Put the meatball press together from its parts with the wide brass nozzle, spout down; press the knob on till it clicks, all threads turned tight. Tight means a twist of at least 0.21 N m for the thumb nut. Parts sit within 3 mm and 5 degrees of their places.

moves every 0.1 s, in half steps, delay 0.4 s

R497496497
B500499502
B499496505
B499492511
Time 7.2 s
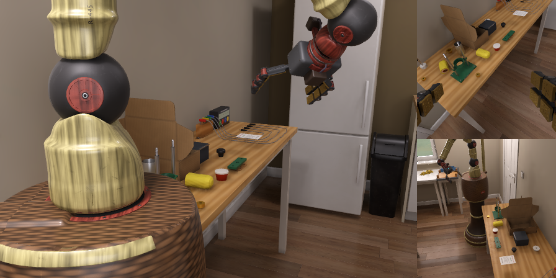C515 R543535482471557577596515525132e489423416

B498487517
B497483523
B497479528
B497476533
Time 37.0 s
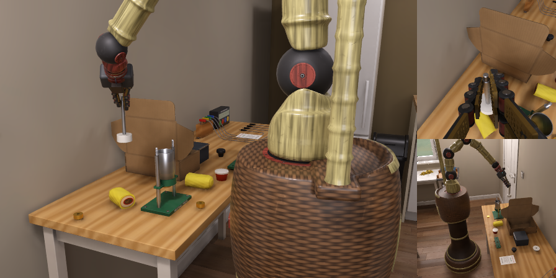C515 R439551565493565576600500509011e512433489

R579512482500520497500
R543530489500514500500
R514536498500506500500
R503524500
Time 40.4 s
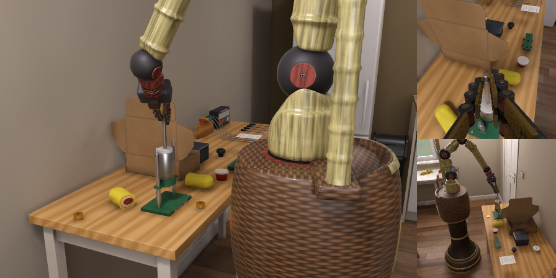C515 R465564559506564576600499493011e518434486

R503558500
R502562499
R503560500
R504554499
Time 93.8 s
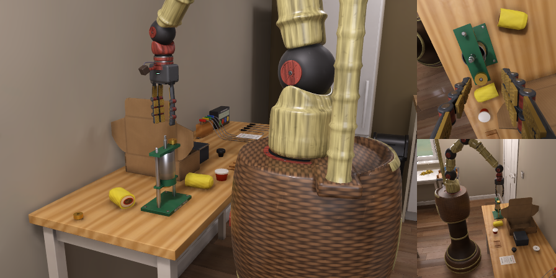C515 R457567569501600500412501547051e515431513

R417564437500418503500
R418570439500418503500
R419574440500420503500
R419576443500422503500
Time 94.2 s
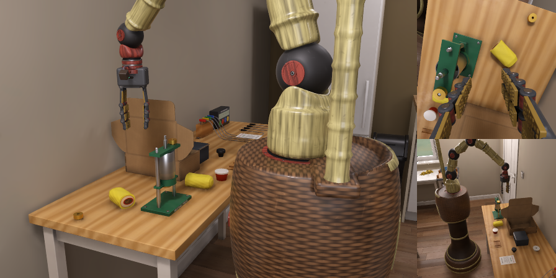C515 R434575558502600500401502488051e500439512

R419578446501424502500
R420580448501424502500
R428588454500420503500
R440596462500420503500
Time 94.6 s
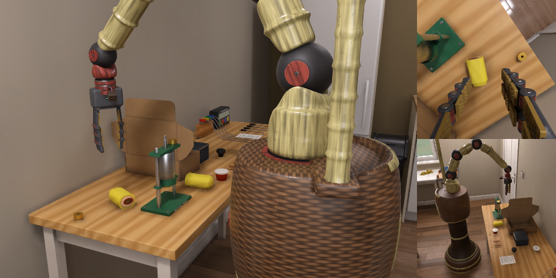C515 R416591546501600500426501433051e485451510

R459600474500424503500
R476596484500430503500
R491578492500446503500
R500554497500464503500
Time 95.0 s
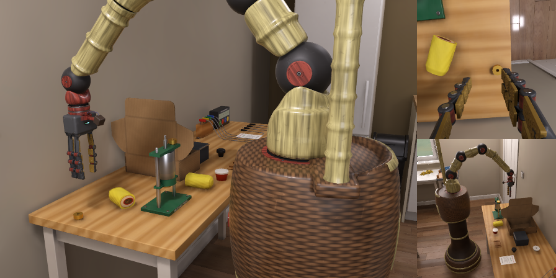C515 R401608537501600501468501405051e470468507

R503526500500482503500
hold
hold
R502498499500500500500
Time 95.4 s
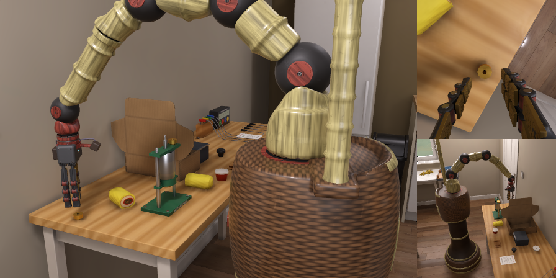C515 R396626534501600500514500401051e464481508

hold
hold
hold
R503496500
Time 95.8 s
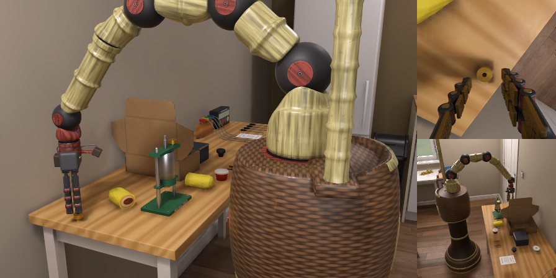C515 R396629534500600500519500402051e464482508

R503496503
hold
hold
hold
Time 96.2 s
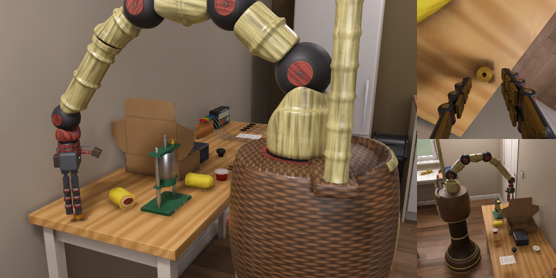C515 R396629534500600500519500402051e463482508

R507510502
R510524505501500502472
R510530505
R504524502
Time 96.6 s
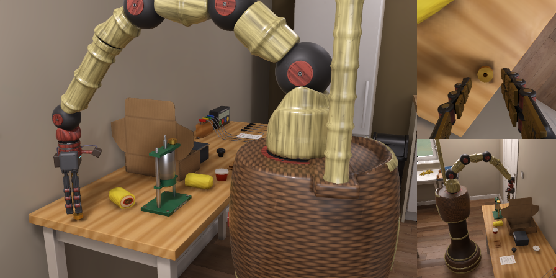C515 R396629535500600500519500402051e463482508

R503512500
hold
hold
hold
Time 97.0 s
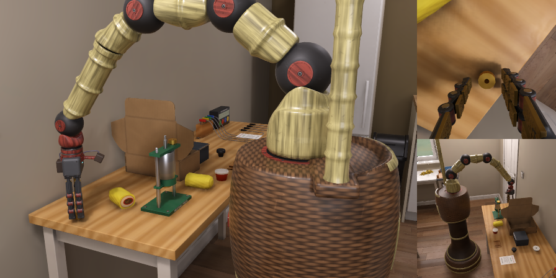C515 R397635535500600500519500402050e463486509

hold
hold
hold
R502498499500500500494
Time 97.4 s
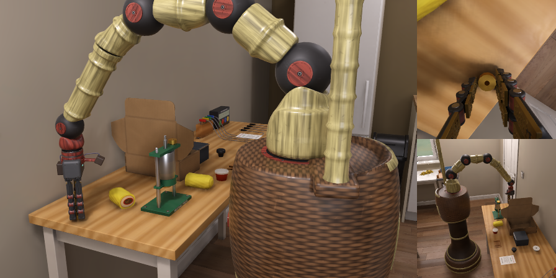C515 R397635535500600501519501402028e463487509

R502484499500498500500
R503460500500496500500
R510430502500480500500
R521408506500454500500
R533396508500434500500
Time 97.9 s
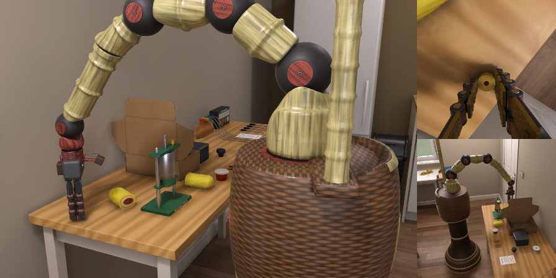C515 R397635535500600500520500402027e463486509

R546392510499426498500
R549392511500424497500
R545392512502422499500
R547396512500426497500
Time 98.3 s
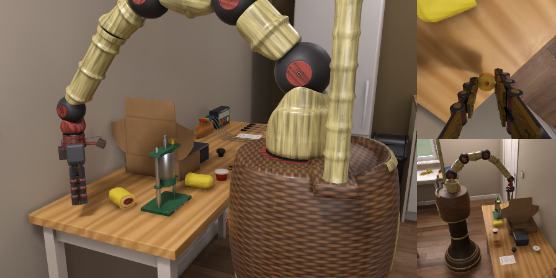C515 R402615537499600500554501416027e469471508

R563404514500432497500
R578414517500440497500
R591422519500448497500
R598430521500454497500
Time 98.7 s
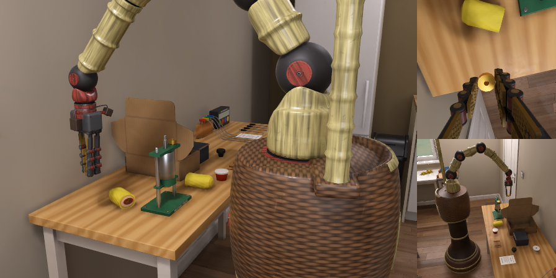C515 R413593539499600500590501457027e482453507

R602436520500458497500
R603440521500456497500
R605444520500452497500
R598452518500448497500
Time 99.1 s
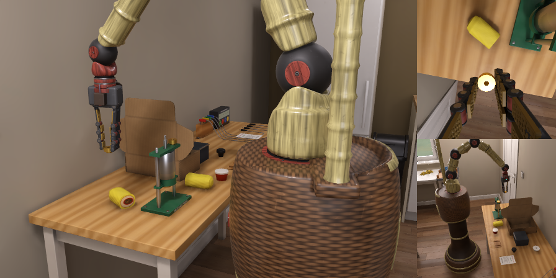C515 R429579543499600500599501489027e498439505

R588462516500442497500
R564476513500444497500
R535492507500456497500
R513500502500472497500
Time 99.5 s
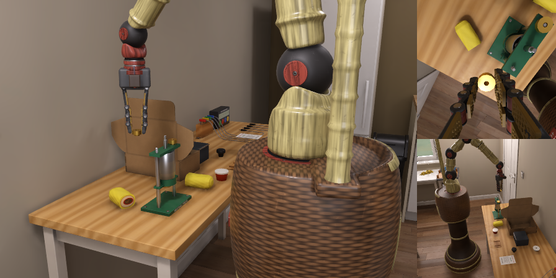C515 R453567547499600499596501529027e515428502

R504500499502488499500
hold
hold
hold
